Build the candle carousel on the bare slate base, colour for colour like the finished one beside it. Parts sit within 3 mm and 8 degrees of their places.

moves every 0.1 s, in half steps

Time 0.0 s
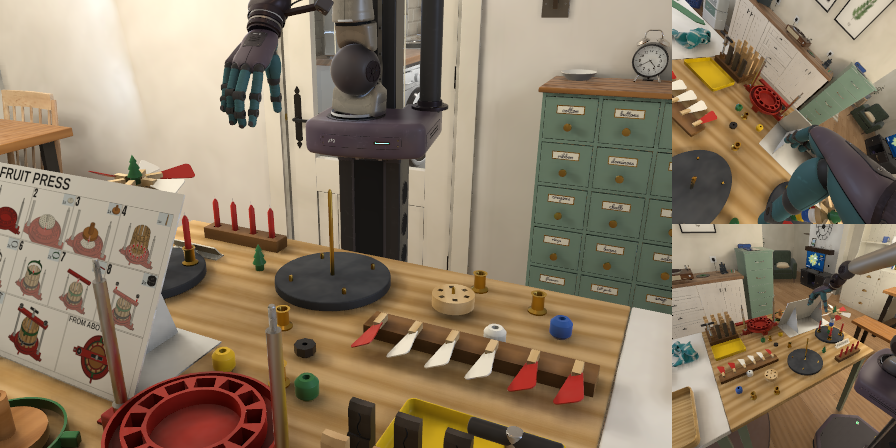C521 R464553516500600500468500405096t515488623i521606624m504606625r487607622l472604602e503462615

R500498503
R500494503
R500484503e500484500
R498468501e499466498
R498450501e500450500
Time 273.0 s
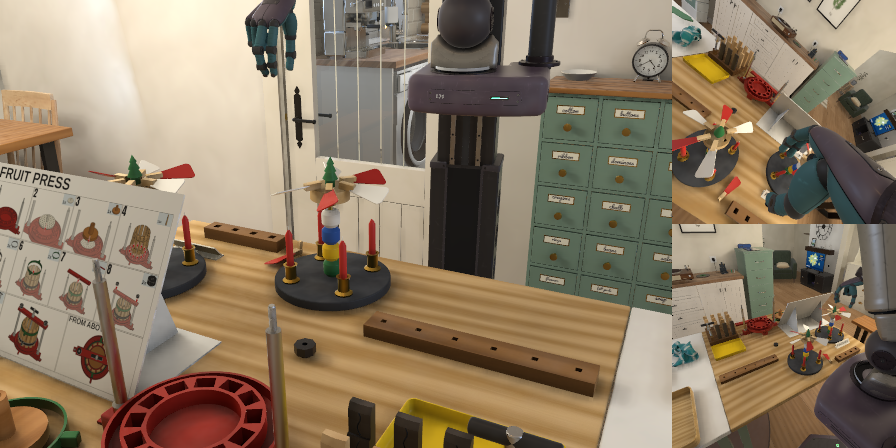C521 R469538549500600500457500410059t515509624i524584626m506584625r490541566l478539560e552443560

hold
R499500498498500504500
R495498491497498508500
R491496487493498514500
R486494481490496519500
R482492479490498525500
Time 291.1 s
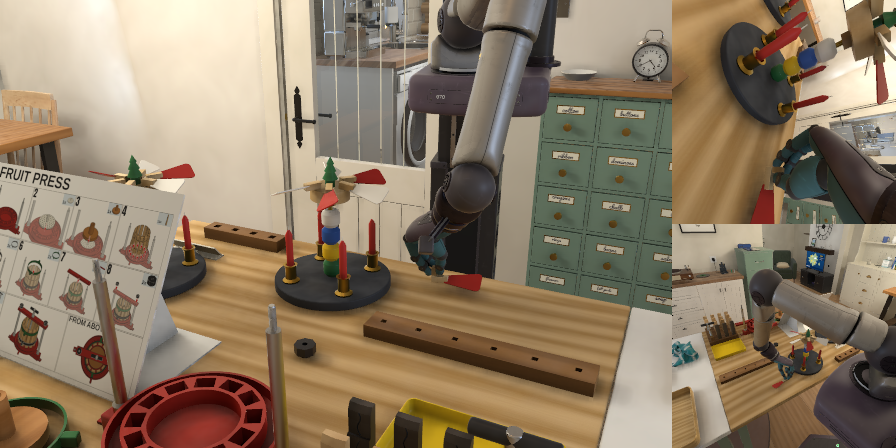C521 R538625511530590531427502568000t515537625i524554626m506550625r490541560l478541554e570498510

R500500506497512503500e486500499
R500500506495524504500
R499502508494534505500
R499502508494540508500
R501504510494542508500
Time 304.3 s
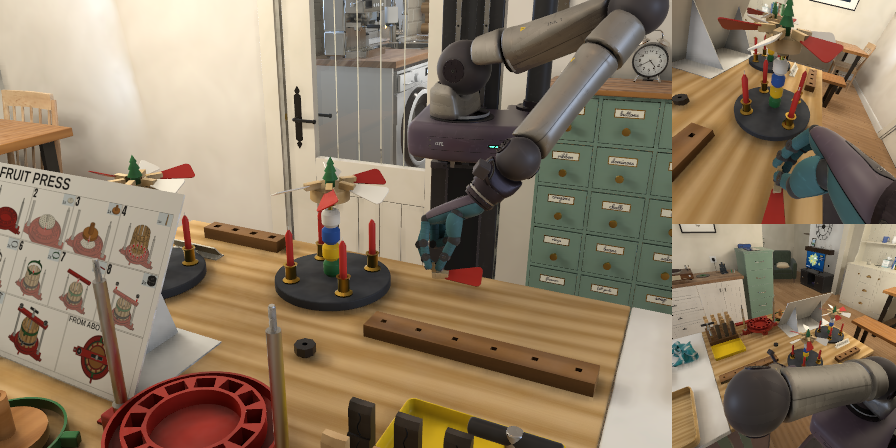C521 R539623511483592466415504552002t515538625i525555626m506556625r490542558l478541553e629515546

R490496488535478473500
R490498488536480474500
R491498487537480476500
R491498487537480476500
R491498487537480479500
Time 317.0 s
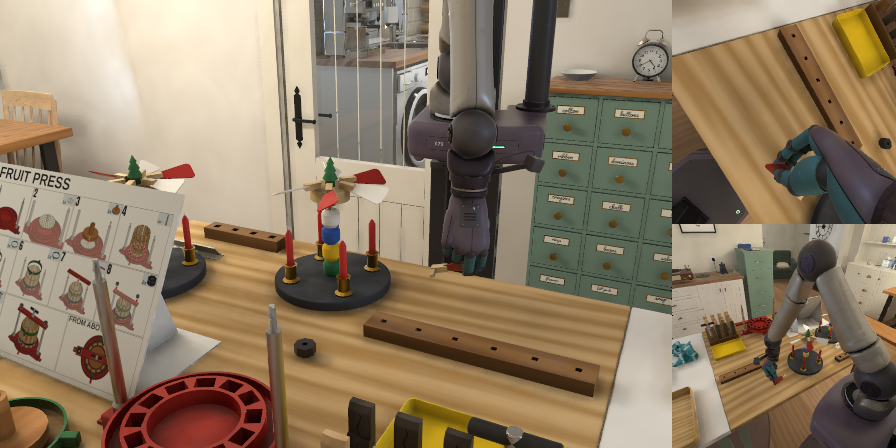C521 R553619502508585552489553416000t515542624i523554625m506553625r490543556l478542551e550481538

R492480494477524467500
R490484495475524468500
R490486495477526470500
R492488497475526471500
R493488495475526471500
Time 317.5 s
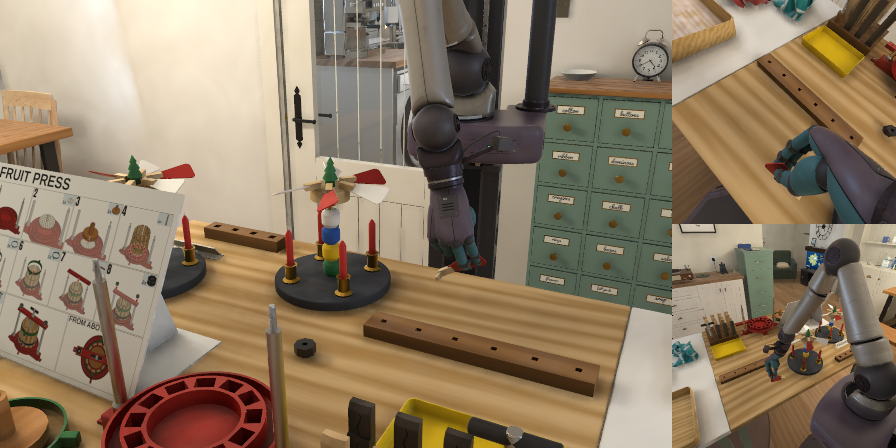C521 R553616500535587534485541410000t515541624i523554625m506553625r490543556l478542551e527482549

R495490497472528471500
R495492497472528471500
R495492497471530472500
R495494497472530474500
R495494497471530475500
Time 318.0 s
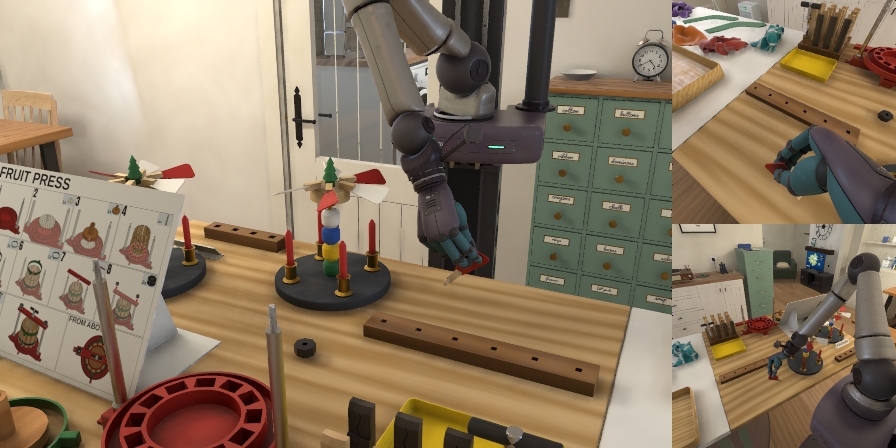C521 R552614498556582507473527408000t515541624i523554625m506553625r490543556l478542551e501493564

R496494495471532475500
R497496497469532476500
R497496497469534476500
R497498497470534478500
R499496496470534478500
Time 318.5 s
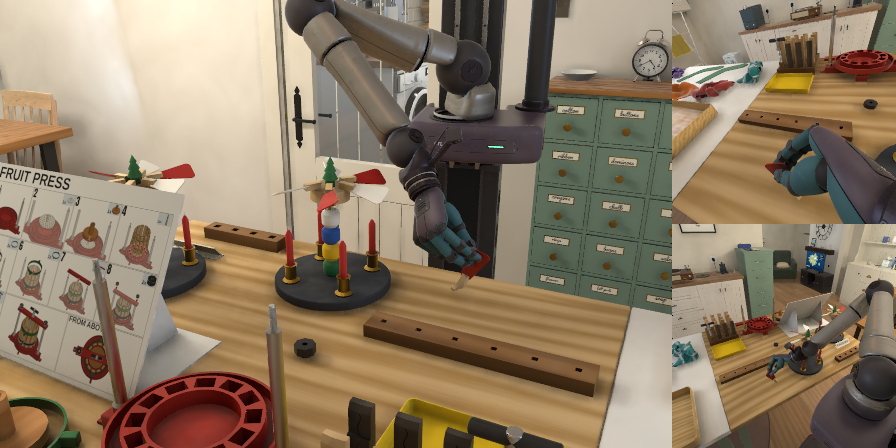C521 R552613496568570476455514412000t515541624i523554625m506553625r490543556l478542551e482519583

R499498496470534478500
R502500496469534479500
R502502496469536479500
R503502497470536481500
R503504497472534482500m500494497
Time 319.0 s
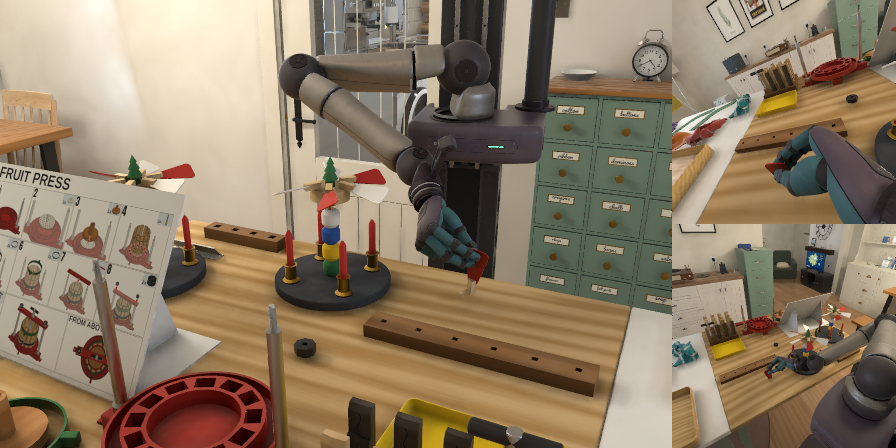C521 R552612493567550446435504424000t515542624i523554625m506553625r490543556l478542551e477554601

R503506497477528486500
R503508497484520490500
R503510497489512494500
R502512499
hold
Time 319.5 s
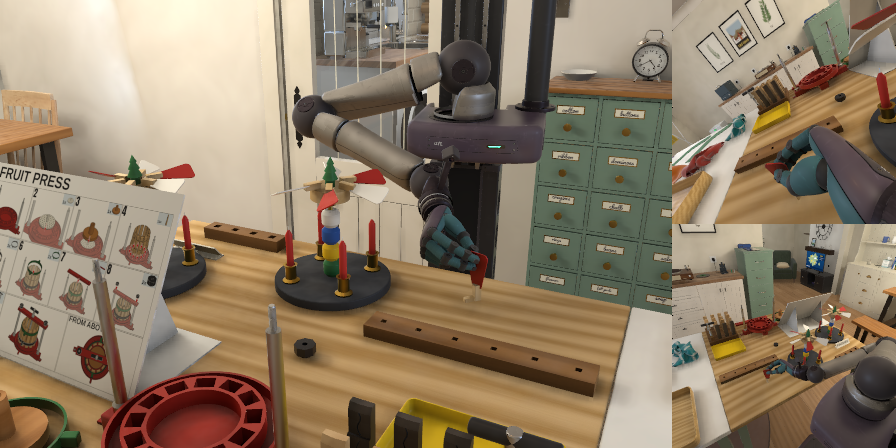C521 R552613492561538431425501434000t515542624i523554625m506553625r490543556l478542551e482575609

hold
hold
R501500502
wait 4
R503500500
hold
hold
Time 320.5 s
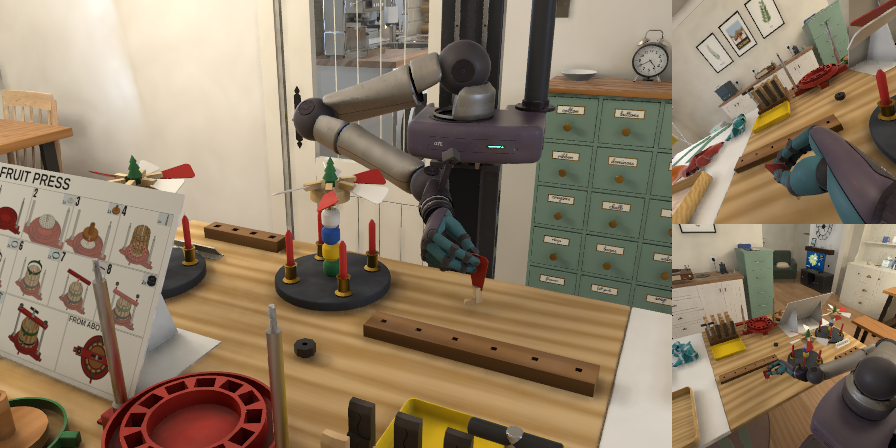C521 R552614492561538431425501434000t515542624i523554625m506553625r490543556l478542551e482576609

hold
R501500502500502503500
R503502500498504504500
R503504500498506507500
R503506500498506507500
R503506500498506507500
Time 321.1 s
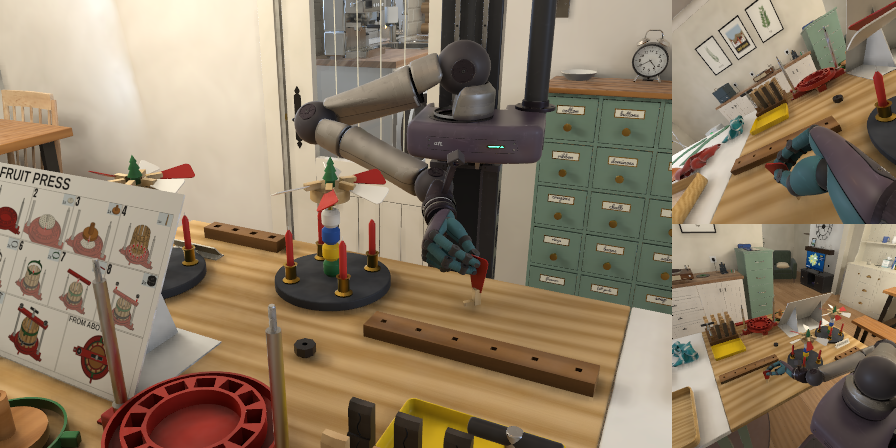C521 R552615492558539429423498436000t515542624i523554625m506553625r490543556l478542551e483578608

R503508500
R503510500
R501512502
hold
Rt501510496i499494497m499496498
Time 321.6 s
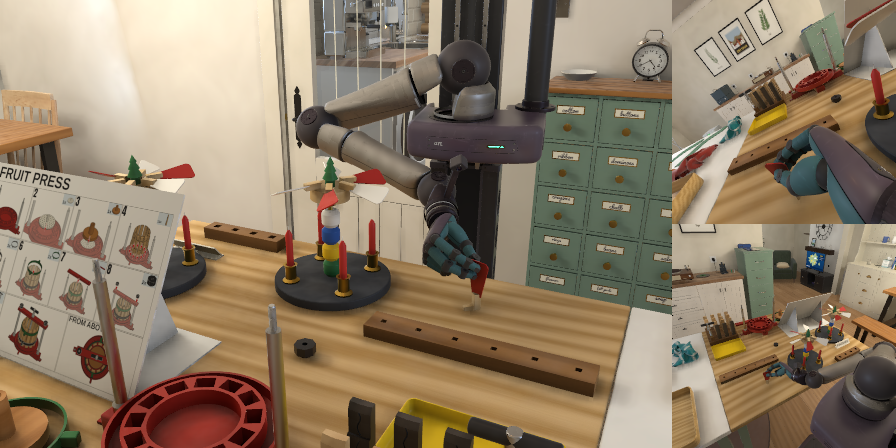C521 R552617492556540428422496437000t515541624i523554625m506553625r490543556l478542551e484580608

Rt500503499i500498499m500499499
Rt500499500i500501500m500501500
Rt500497500i500504500m500503500
Rt500495500i500505500m500505500
Rt500492500i500507500m500507500r500498504l500498504
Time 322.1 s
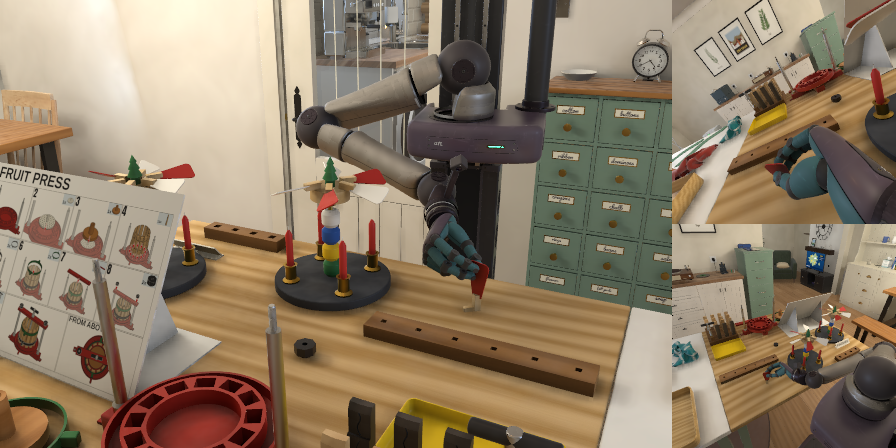C521 R552617492556540428422496437005t515537624i524558625m506558625r490543556l478542551e484580608

R500500500i500505500m500505500r500499504l500499503
Rt500496500i500502500r500498507l501498506
Rr500500504e496496495
Rr500500504l500500503e490484482
Rr500500502l500500502e482468470
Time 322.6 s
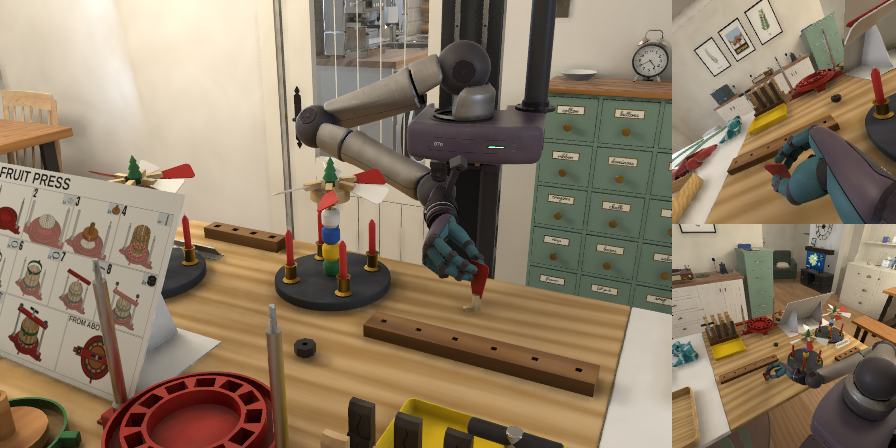C521 R552617492556540428422496437014t515532624i524561625m506562625r490541563l478540557e483579607

Rr500500502l500500502e479458460
R498494507
R494488511r500499501e488466495
R489482518r500499501l501499501e492468515
R486478520
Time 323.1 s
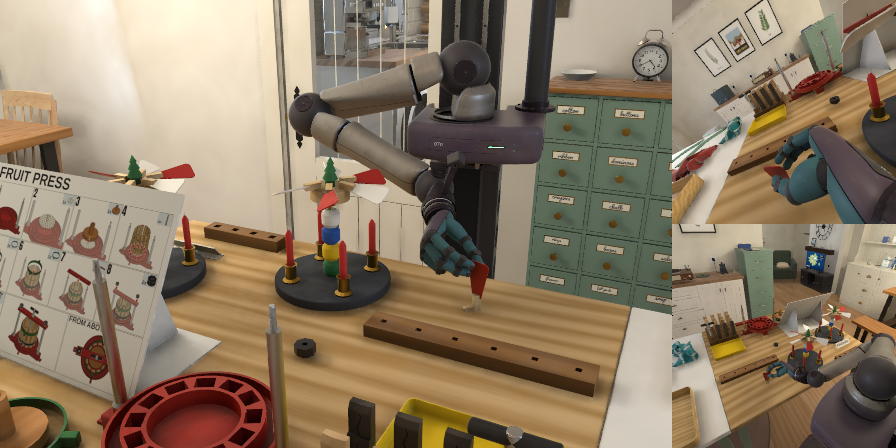C521 R551615493556540428422496437014t515532624i524561625m506562625r490540565l479539559e480572603

R481474527r500500501
R478468532
R478470530
R484476524
R491486513
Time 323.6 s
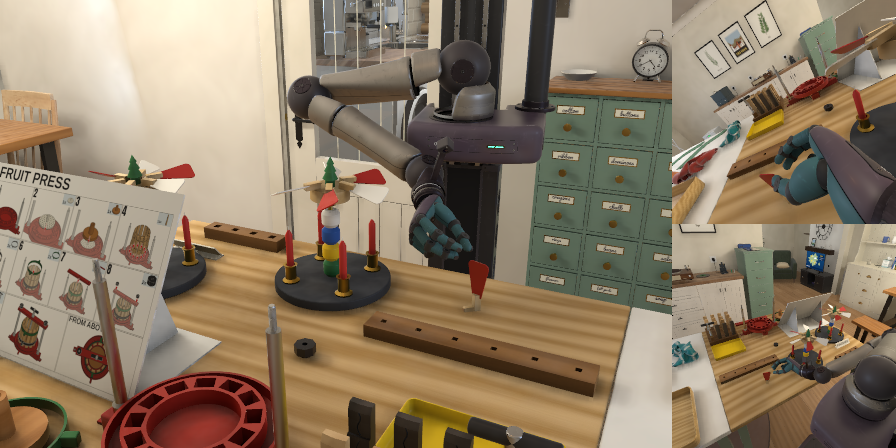C521 R547610499556540428422496437014t515532624i524561625m506562625r490540566l479539560e479563611

hold
hold
hold
R502492499503500503500t500499500i500501500m500501500
R503486497508500509500
R508482493517500517500
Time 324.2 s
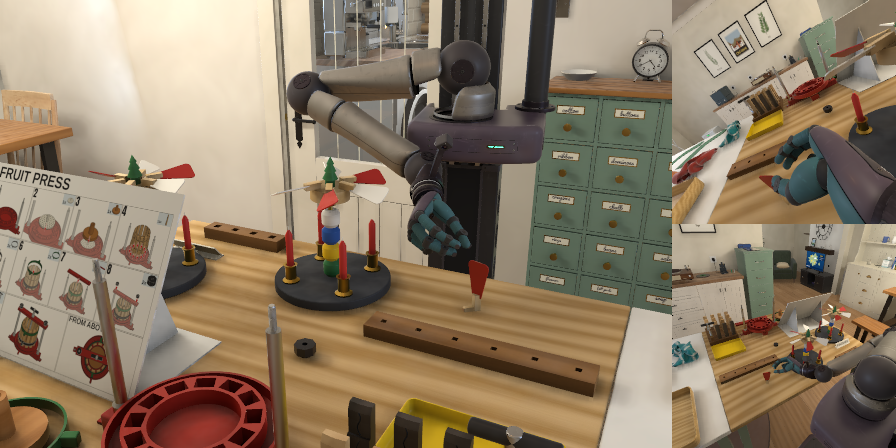C521 R546609499556542428422496437015t515531624i524562625m506562625r490540566l479539560e479560611

R511482488527498525500
R514482485533498529500
R515484484535498531500
R515486484537500531500
R517488486537500531500
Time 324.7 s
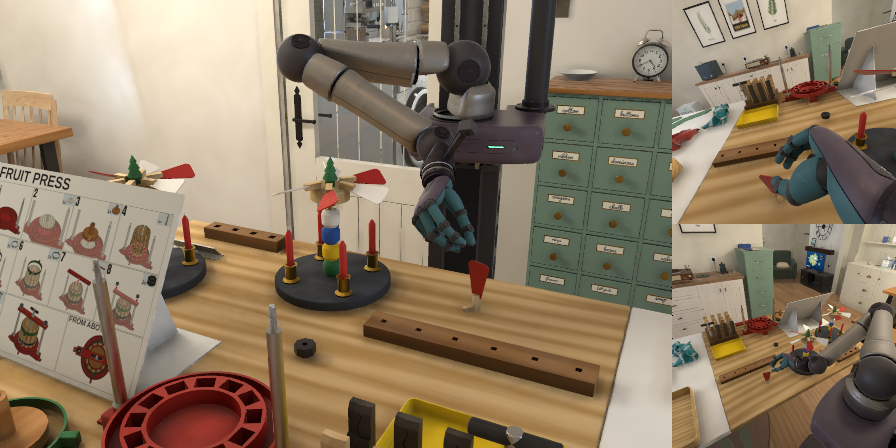C521 R548606497546566441424495435016t515531624i524562625m506562625r490540566l479539560e477536587

R515488484539500533500e547382380
R515490484537500531500e557390392
R515490484537500531500e567398400
R517492486537500531500e571406407
R515492484537502531500e576418413
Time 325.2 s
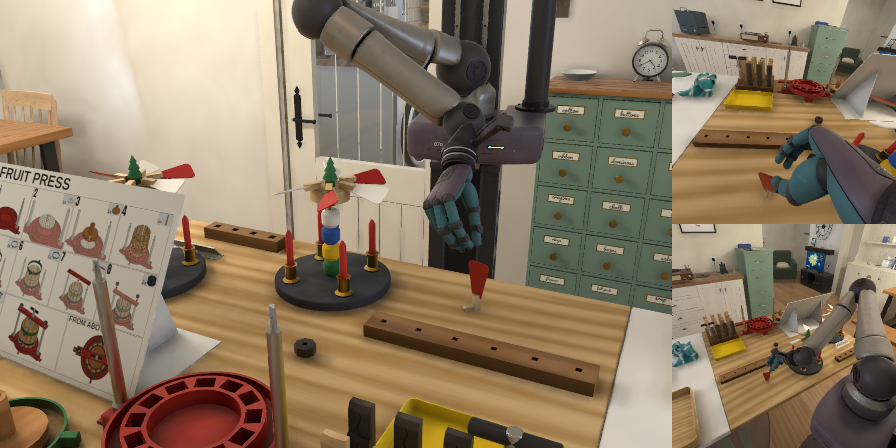C521 R550605494528588462425495434016t515531624i524562625m506562625r490540566l479539560e489513564

R515494484539502530500e577432420
R515494484539502530500e576444426
R515494484540502531500e573458429
R515494484539502530500
R515496484539502530500
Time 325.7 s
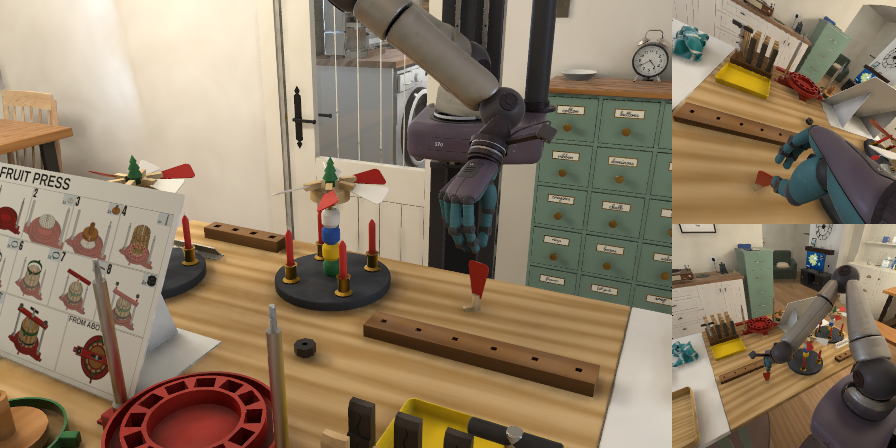C521 R553605491506599488425497434016t515531624i524562625m506562625r490540566l479539560e505502548

R515498484539502530500
R515500484539502530500
R515500484539502530500
R515502484539502530500
R514504485539502530500
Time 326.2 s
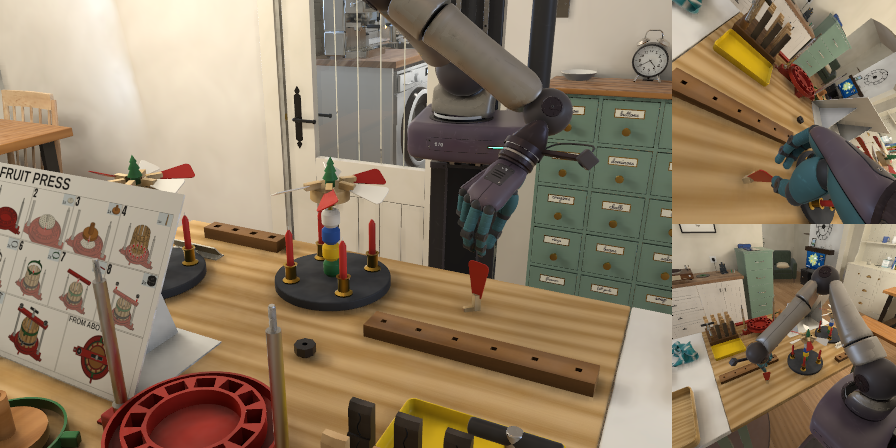C521 R555605488484597517425499434016t515531624i524562625m506563625r490540566l479539560e519502534

R514506485538502528500
R511508488531502524500e549536447
R508510491524502519500
R503512495515502511500
R502512499508500506500
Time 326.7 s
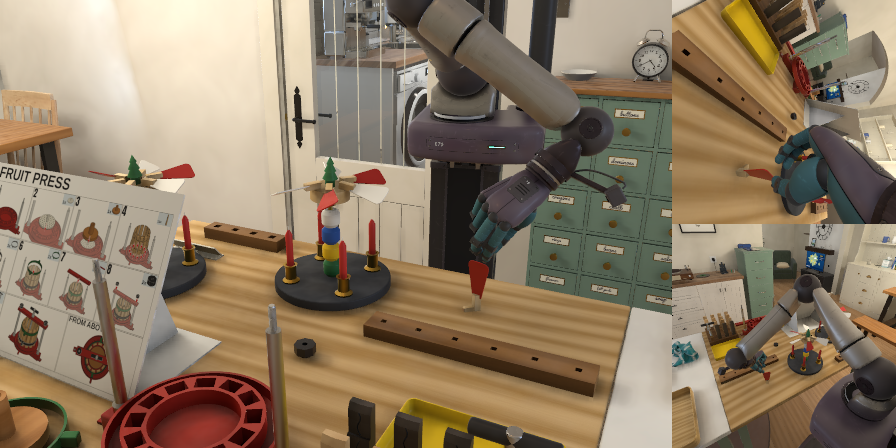C521 R557606486469588537424501435016t515531624i524562625m506563625r490540566l479539560e529509524

hold
R500504503
hold
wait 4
R497498503
hold
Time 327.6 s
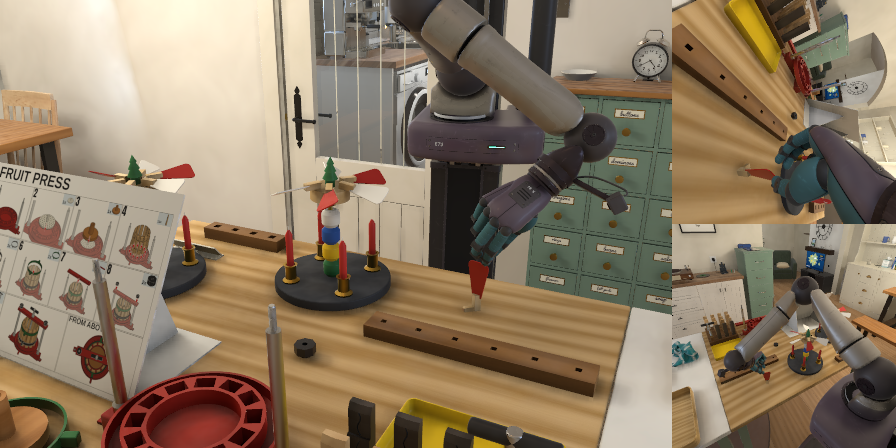C521 R557607486468587538424501435016t515531624i524562625m506562625r490540566l479539560e530510523

hold
R495506507498502501500
R492516512
R490526516
R489530515497500500500
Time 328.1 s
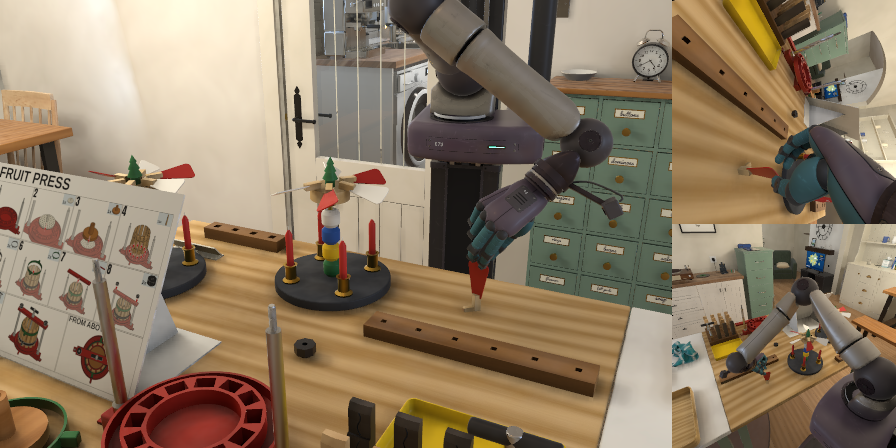C521 R556610488468587538423500436016t515531624i524562625m506563625r490540566l479539560e530511522

R489532512
R491532511
R494526511
R495520510
R495512507
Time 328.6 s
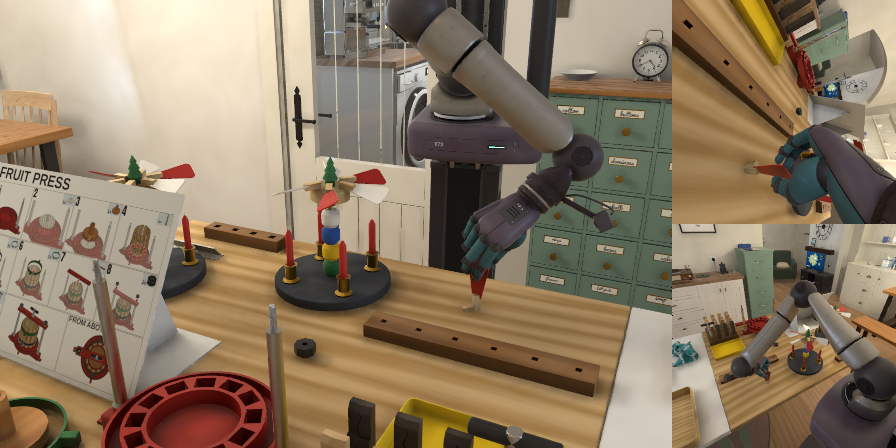C521 R554616489468587537423500436016t515531624i524562625m506563625r490540566l479539560e529514521

hold
hold
hold
Rt500505500i500496500m500496500
hold
Rt500505500i500496500m500496500
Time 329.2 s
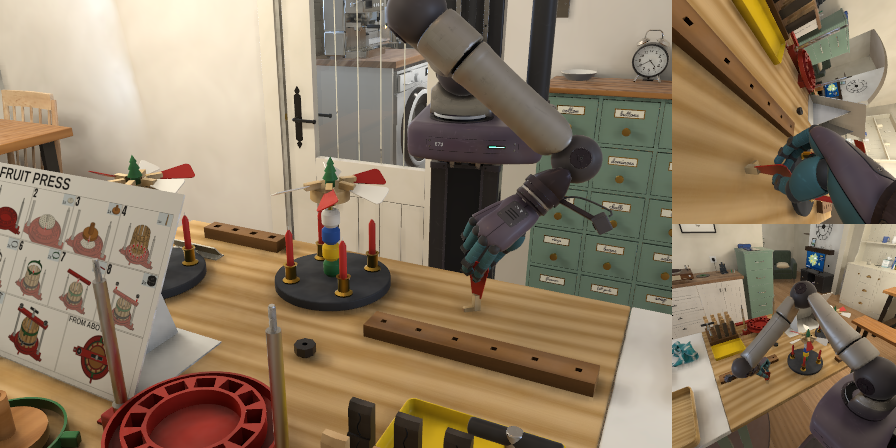C521 R554617489468587537423500436009t515535624i524559625m506559625r490540566l479539560e529514521

Rt500505500i500495500m500495500
Rt500505500
Ri500495500m500495500
R500498503t500505500i500495500m500495500
Rt500502500i500499500m500499500
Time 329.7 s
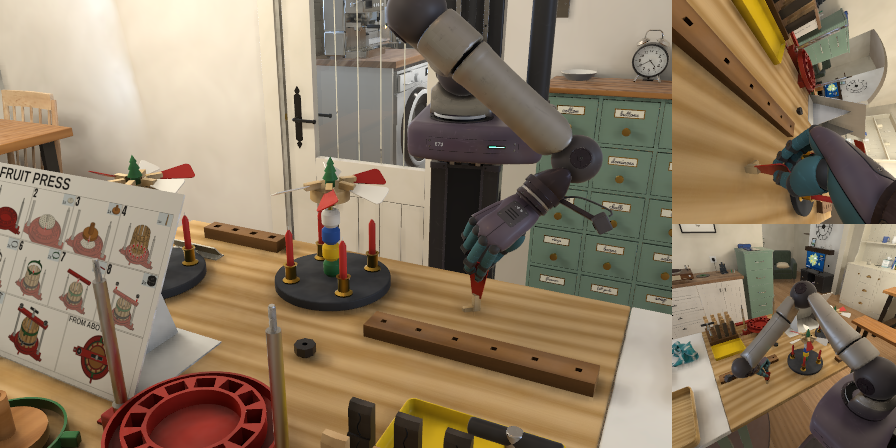C521 R554617489468587537423500436000t515539625i524553626m506554626r490540566l479539560e529514521

Rt500508497i499498498m500499498r500500499l500500499
Rt501513495i498496498m500497497r500500497l500500497
Rt501515493i498494497m499494496l501500497
Rt501513495r500500497
Ri498492497m499493497r500500497l501501497
hold
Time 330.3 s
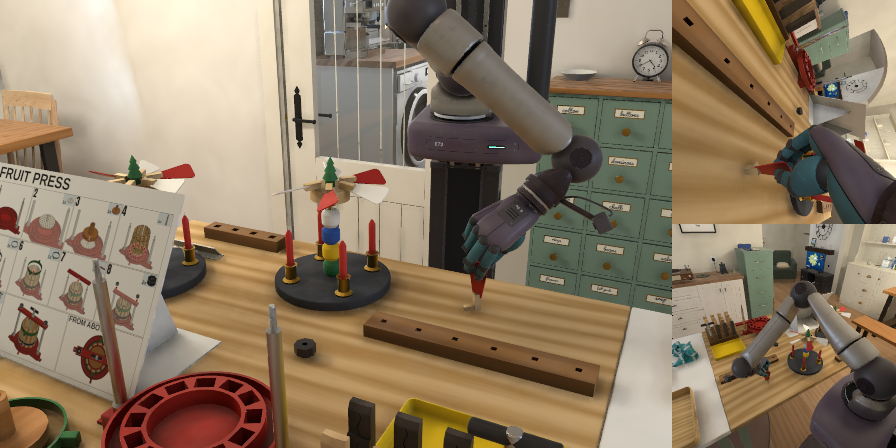C521 R554617489468587537423500436000t515542624i523554625m506554624r490540562l480539556e529514521

Rr500500497
Rt502513495r500500497l500500498
hold
Ri499494497r500501497l500500498
R498496501
R498488501
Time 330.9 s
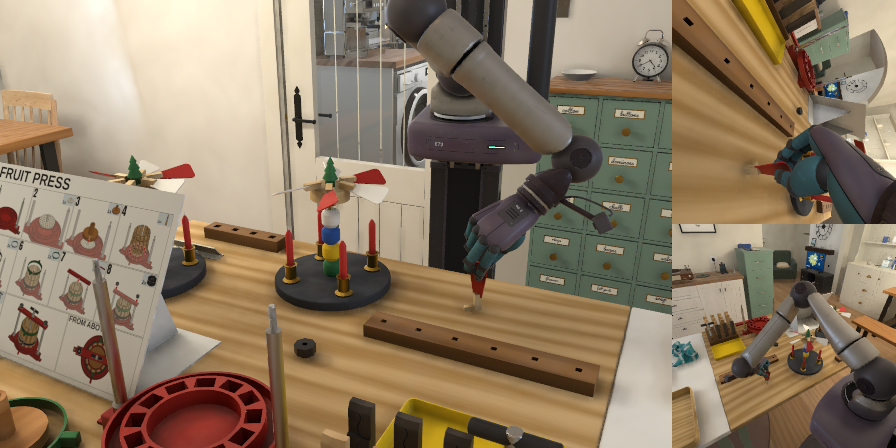C521 R554617489468587537423500436000t515542624i523554625m506554625r491541557l479540552e529514521

R498478501r499501499l500501499
R497466503
R489454502500504497500
R466434503500512487500i499493498r500501499l500501499e455458549
R439420503499520477500e426448577
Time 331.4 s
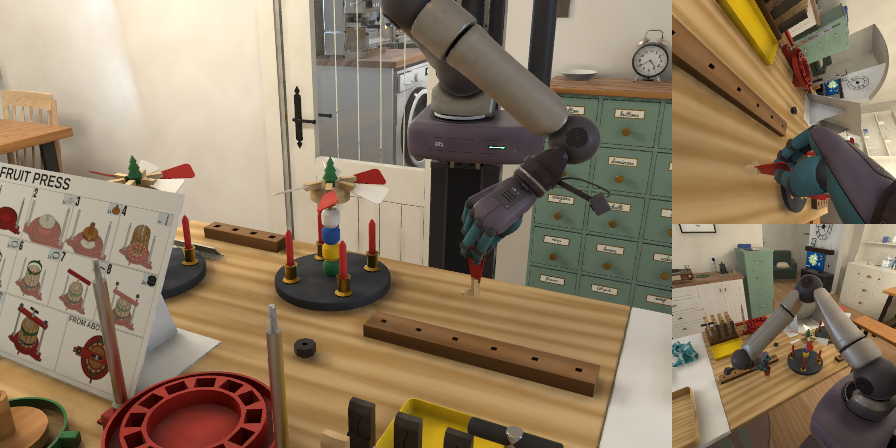C521 R552608489473588538421502439000t515542624i524554625m506554625r490542556l478541551e527509525

R416416504499526469500
R405420503498528464500
R402428503497528460500
R399434503494528460500
R399438505494528460500
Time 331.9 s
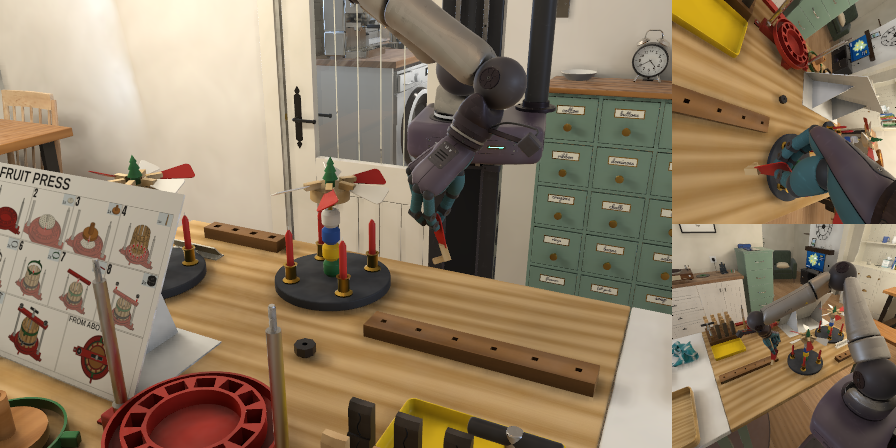C521 R533592489505592539414524455000t515541624i524554625m506554625r490542556l478541551e508499547

R400442507494528460500
R403444510494526460500e436510597
R404446514493524458500
R406448520492522460500
R409448526492522460500
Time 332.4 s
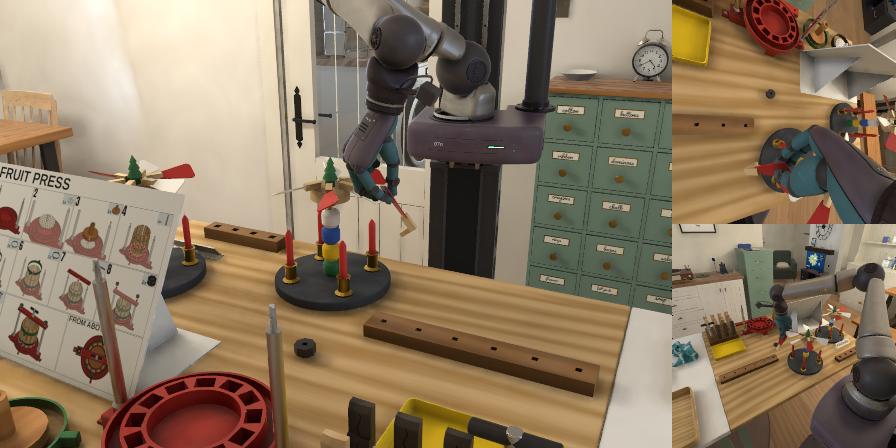C521 R514581491539587531418548469000t515542624i524554625m506554625r490542556l478541551e495500568

R414448532490520461500
R418448537490520461500
R420448542487518461500
R424448547487518461500
R428450554486516459500
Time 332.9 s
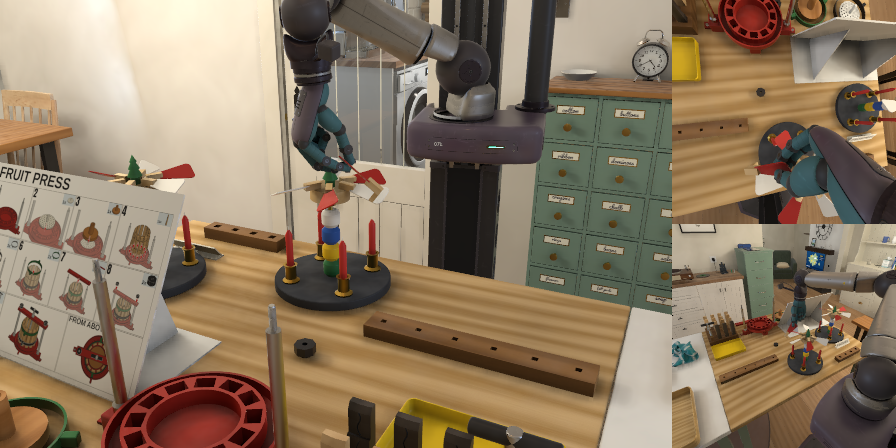C521 R497569499566573517431568475000t515542624i524554625m506554625r490542556l478541551e487505586

R432450559484514461500
R434450565484512461500
R437450571484512463500
R439454574484510463500
R442458577481510463500
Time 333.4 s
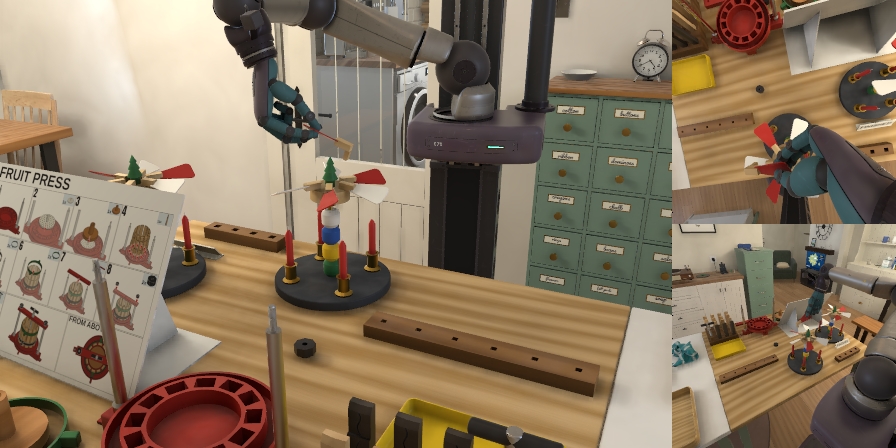C521 R484558512585553503449582472000t515542624i524554625m506554625r490542556l478541551e484513603

R442470577480508465500
R442486577480508465500
R445516574480506467500
R451546569479504470500
R463580555483504478500
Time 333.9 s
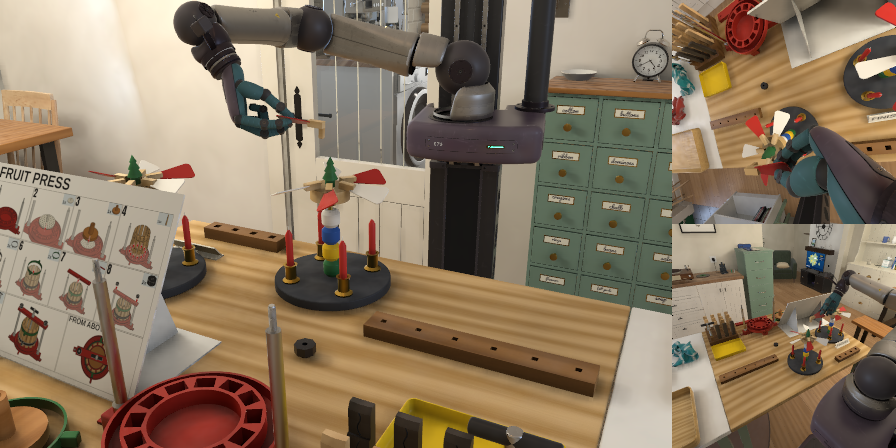C521 R472559527595531492469587461000t515542624i524554625m506554625r490542556l478541551e482526616

R474602541488502484500
R487600522494500490500
R495584510
R500558503
R501536502
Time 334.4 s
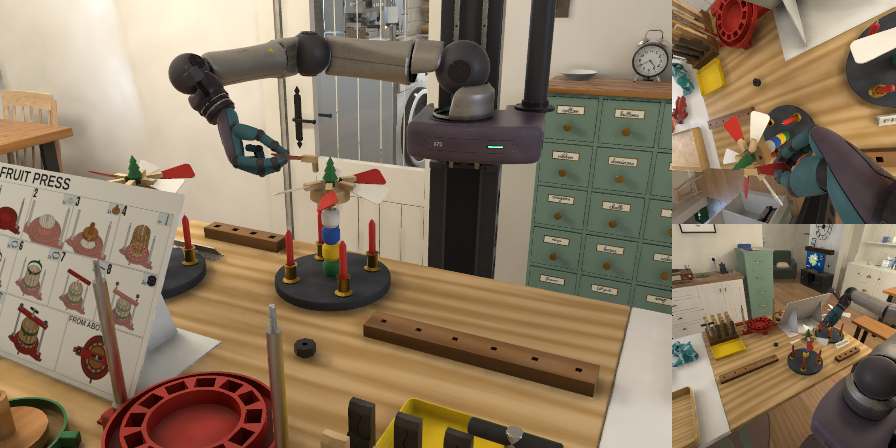C521 R469577531597524491474587458000t515542624i524554625m506554625r490542556l478541551e480540620

R503518503
hold
hold
R503498500
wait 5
R504498499
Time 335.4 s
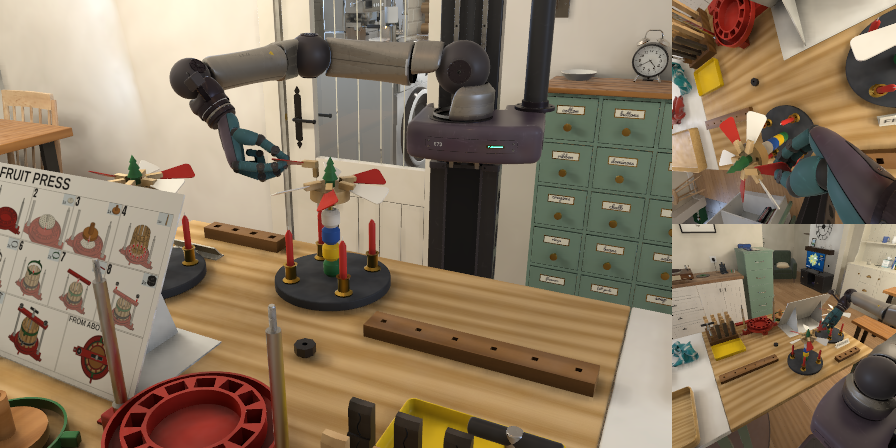C521 R469578531597524491474587458000t515542624i524554625m506554625r490542556l478541551e480541620

hold
hold
hold
hold
R507500496501502504500t502512496i498492497m500495498r500501500
R510502494502502509500
